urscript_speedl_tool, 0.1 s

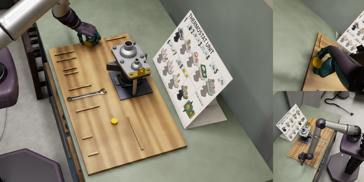R -167 1273 1421, 0 100 0, 98 0 18, 37, tips 15 21 124, 24 73 125, 6 73 125, -10 40 60, -21 39 54. Base. Camera 2104, 4 75 66, 100 -5 0

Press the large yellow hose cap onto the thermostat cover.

speedl(in_tool([0.000, 0.000, 0.000, 0.00, 0.00, 0.00]), a=5)
rq_move(196)
set_thumb([0.000, 0.000, 0.000])
set_index([0.000, 0.000, 0.000])
set_middle([0.000, 0.000, 0.000])
set_ring([0.002, 0.008, -0.019])
set_little([-0.004, 0.011, -0.013])
set_base([0.000, 0.000, 0.00])
